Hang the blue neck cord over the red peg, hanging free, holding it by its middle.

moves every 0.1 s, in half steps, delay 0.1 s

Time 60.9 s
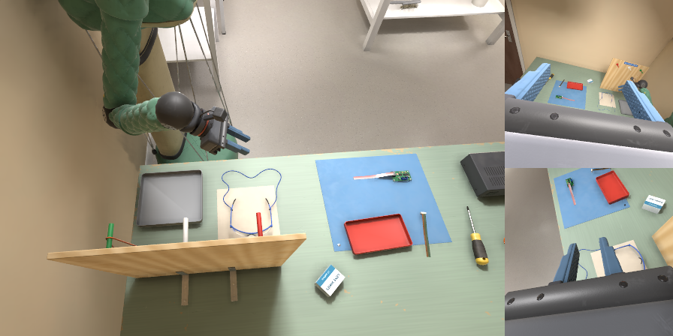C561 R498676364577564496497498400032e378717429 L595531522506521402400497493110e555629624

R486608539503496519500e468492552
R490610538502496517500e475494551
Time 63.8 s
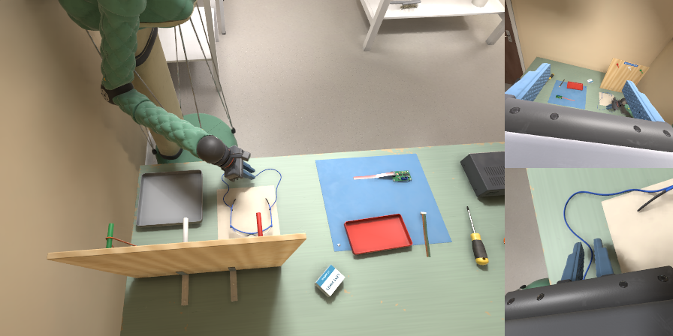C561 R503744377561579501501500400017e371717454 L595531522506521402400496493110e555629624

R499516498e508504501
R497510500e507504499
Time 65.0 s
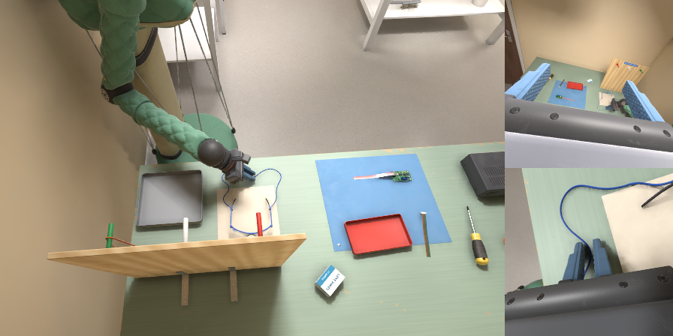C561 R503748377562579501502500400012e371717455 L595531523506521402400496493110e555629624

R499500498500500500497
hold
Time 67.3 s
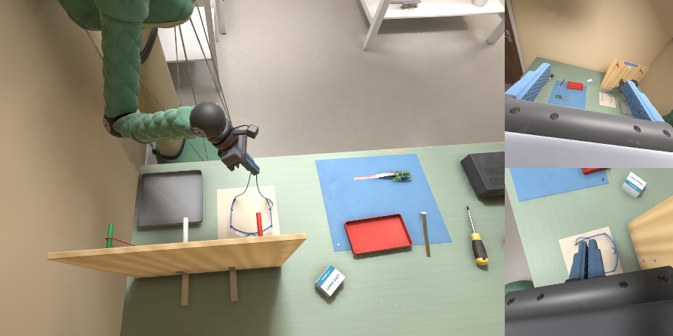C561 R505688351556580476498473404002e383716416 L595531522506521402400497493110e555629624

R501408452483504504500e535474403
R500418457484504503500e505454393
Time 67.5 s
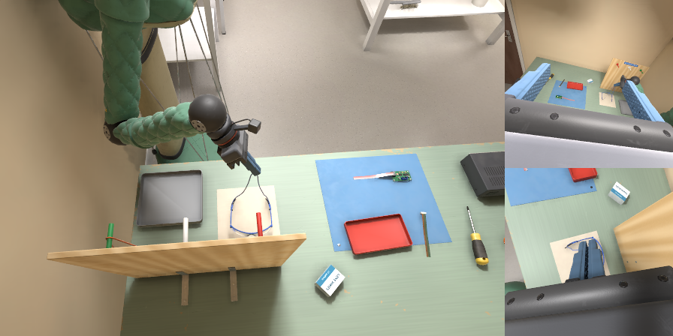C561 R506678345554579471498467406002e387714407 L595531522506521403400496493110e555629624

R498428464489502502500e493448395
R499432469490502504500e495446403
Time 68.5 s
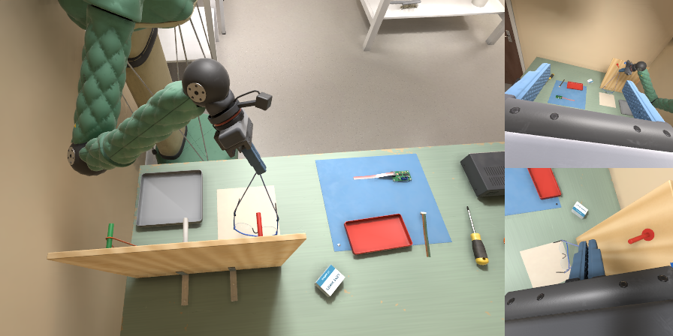C561 R507643327550574455496451413002e384685363 L595531522506521403400497493110e555629624

R500434476496500501500e507434438
R499446480e516458457
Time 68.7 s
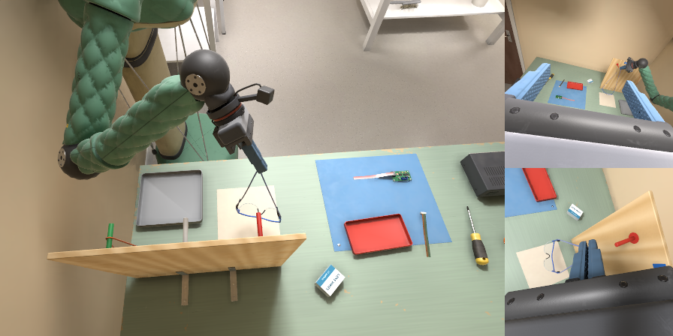C561 R508636324549574454496449414002e384678356 L595531522506521403400496493110e555629624

R498464489
R499480498
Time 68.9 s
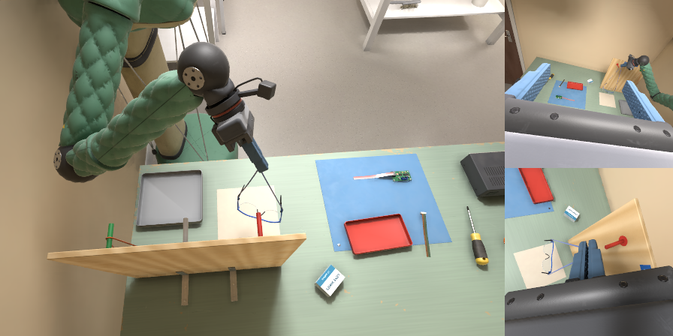C561 R508631322549574454496449414002e385674352 L595531522506521403400497493110e555629624

R498490501
R497496503
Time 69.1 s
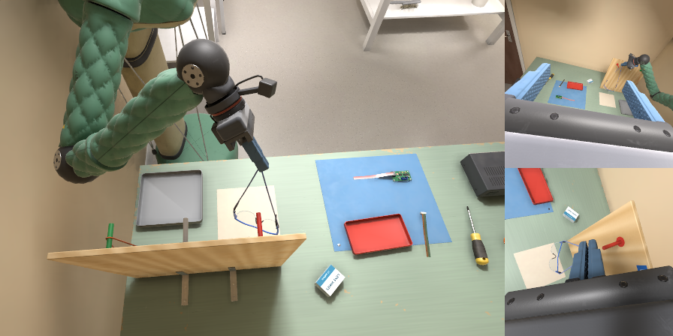C561 R508630322549574454496449414002e386673350 L595531522506521403400497493110e555629624

hold
hold
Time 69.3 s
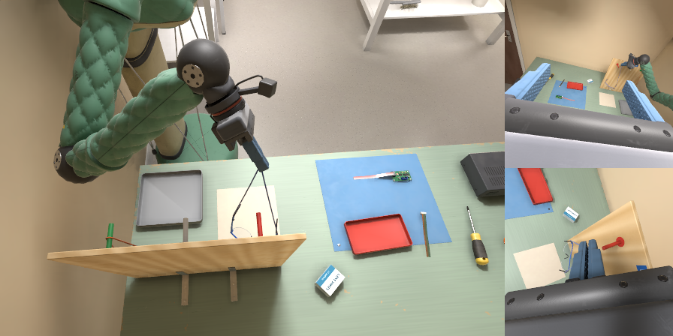C561 R508630322549574454496449414002e386673350 L595531522506521403400496493110e555629624

hold
R498496504
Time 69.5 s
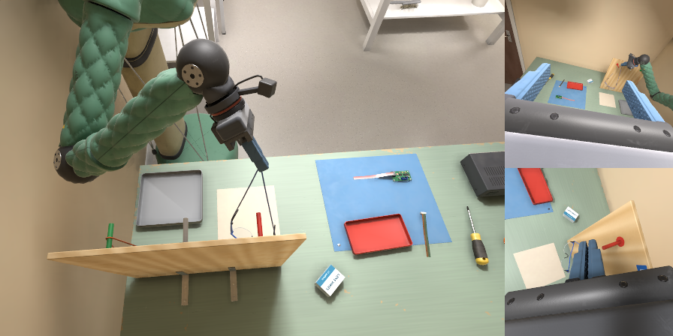C561 R508630322549574454496448414002e386673350 L595531522506521403400497493110e555629624

R497496505
hold
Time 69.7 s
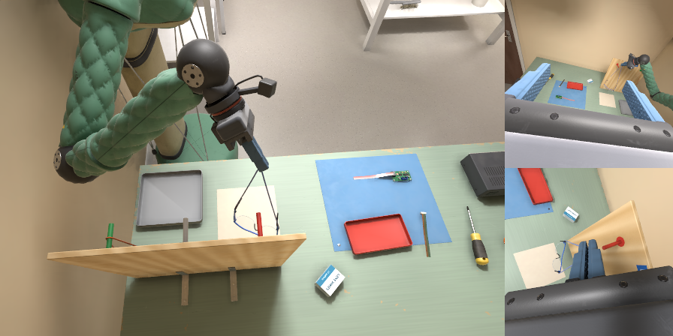C561 R508630322549574454496448414002e386673350 L595531522506521403400497493110e555629624

hold
hold
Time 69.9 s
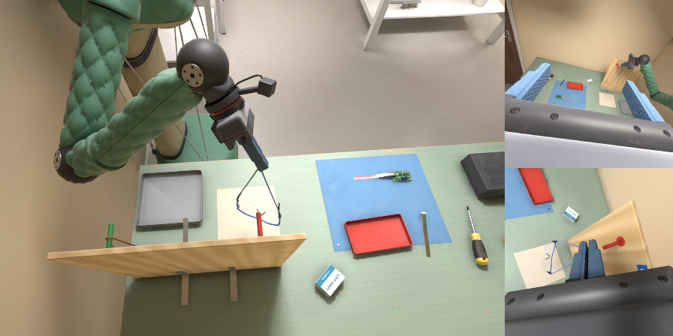C561 R508630322549574453496448414002e386673351 L595531522506521403400497493110e555629624

hold
hold
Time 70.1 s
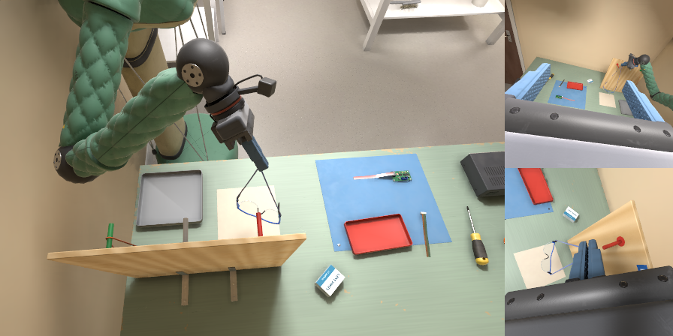C561 R508630322549574453496448414002e386673351 L595531522506521403400497493110e555629624

hold
hold
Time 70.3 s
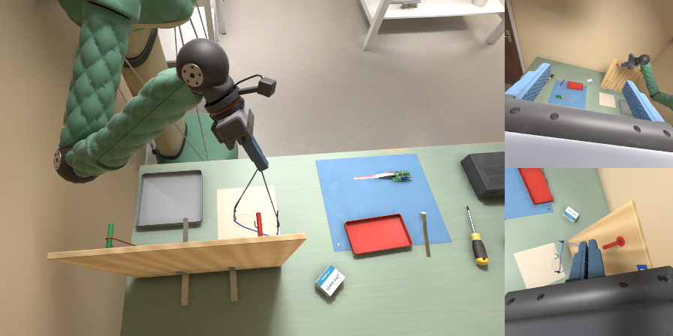C561 R508630322549574453496448414002e386673351 L595531522506521403400497493110e555629624

hold
hold
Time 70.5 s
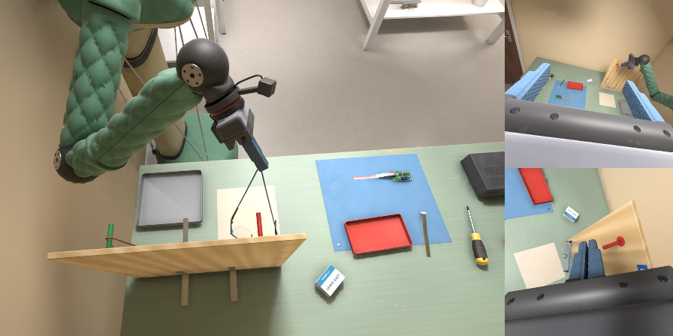C561 R508630322549574454496448414002e386673351 L595531522506521403400497493110e555629624

hold
hold
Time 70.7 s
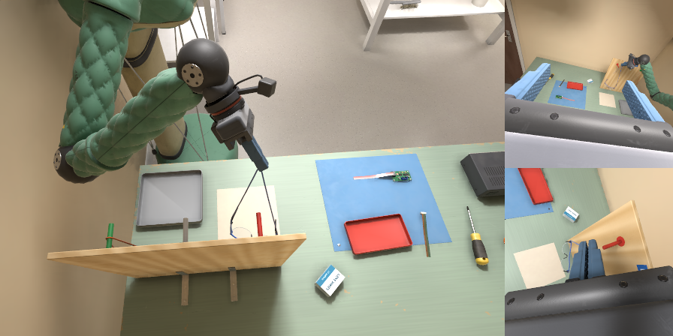C561 R508630322549574453496448414002e386673351 L595531522506521403400497493110e555629624

hold
hold
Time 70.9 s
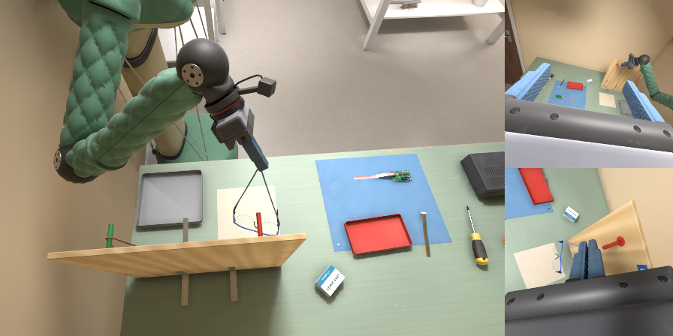C561 R508630322549574453496448414002e386673351 L595531522506521403400497493110e555629624

hold
hold
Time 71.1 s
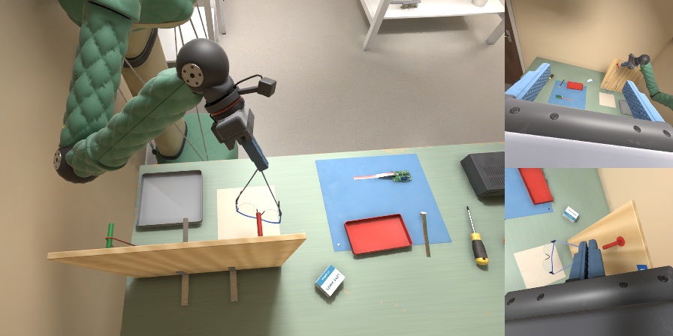C561 R508630322549574453496448414002e386673351 L595531522506521403400497493110e555629624

hold
hold
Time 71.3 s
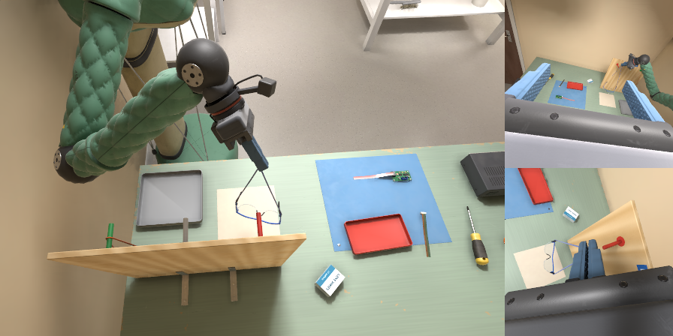C561 R508630322549574453496448414002e386673351 L595531522506521403400497493110e555629624

hold
hold
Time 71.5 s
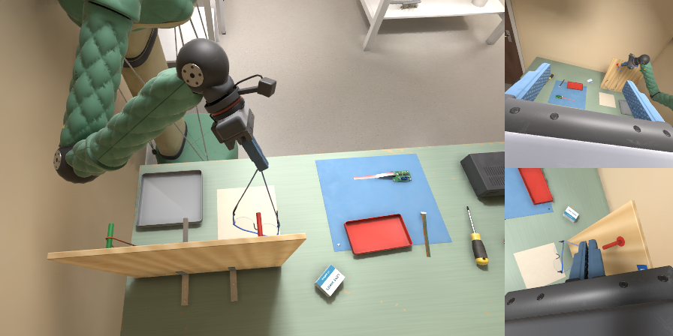C561 R508630322549574453496448414002e386673351 L595531522506521403400497493110e555629624

hold
hold
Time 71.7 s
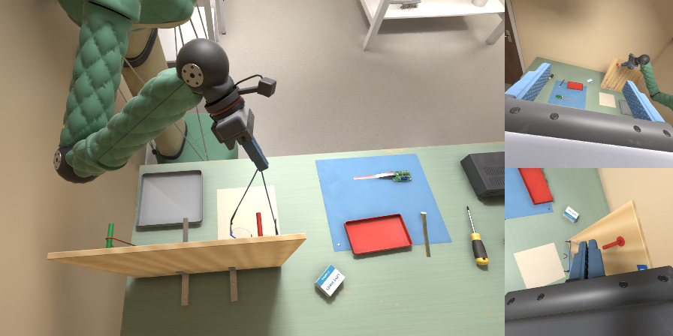C561 R508630322549574453496448414002e386673351 L595531522506521403400497493110e555629624

hold
hold
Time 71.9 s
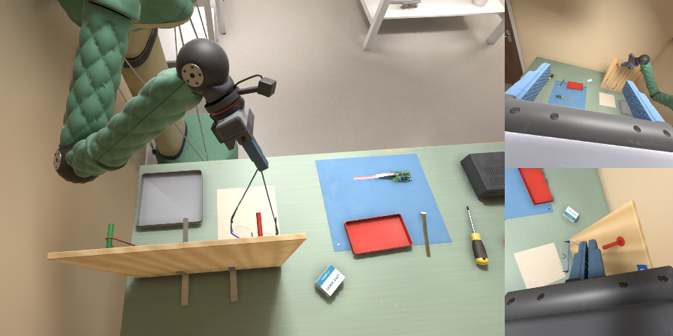C561 R508630322549574453496448414002e386673351 L595531522506521403400497493110e555629624

hold
hold
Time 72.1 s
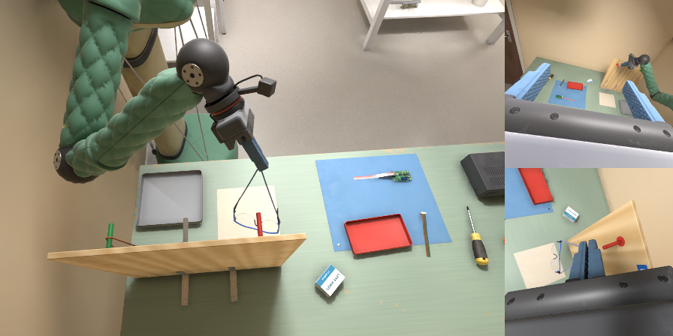C561 R508630322549574453496448414002e386673351 L595531522506521403400497493110e555629624

hold
hold
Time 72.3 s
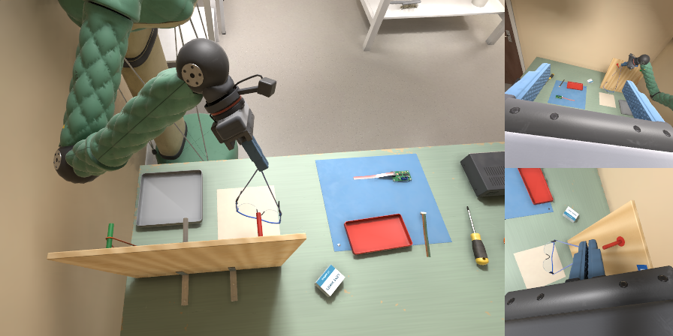C561 R508630322549574453496448414002e386673351 L595531522506521403400497493110e555629624

hold
hold
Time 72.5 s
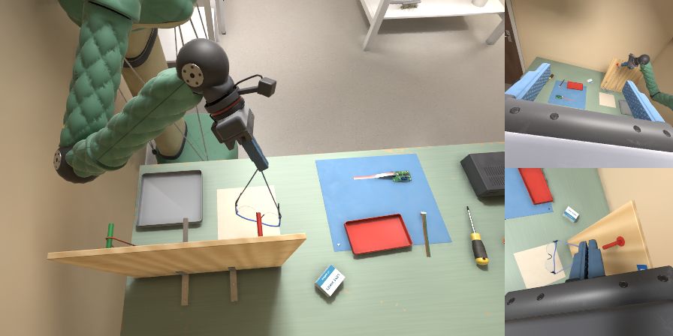C561 R508630322549574453496448414002e386673351 L595531522506521403400497493110e555629624

hold
hold
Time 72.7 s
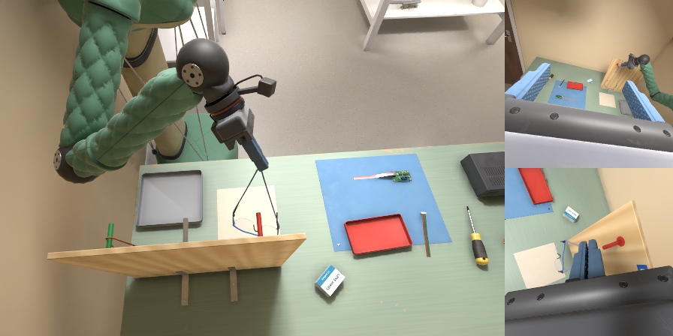C561 R508630322549574453496448414002e386673351 L595531522506521403400497493110e555629624

hold
hold
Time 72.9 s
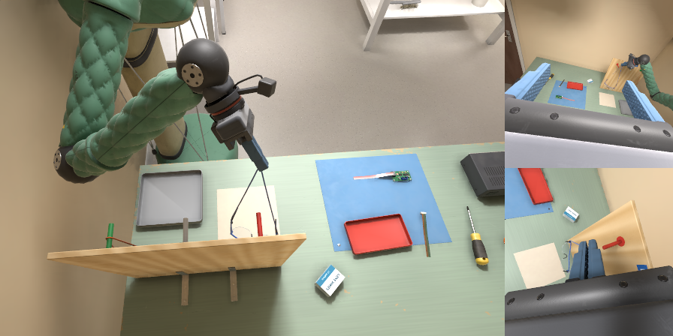C561 R508630322549574453496448414002e386673351 L595531522506521403400497493110e555629624

hold
hold
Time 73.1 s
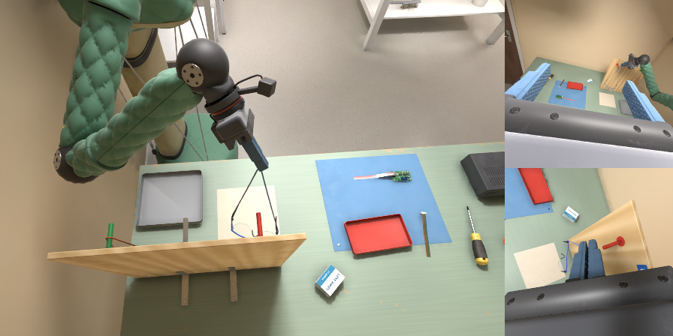C561 R508630322549574453496448414002e386673351 L595531522506521403400497493110e555629624

hold
hold
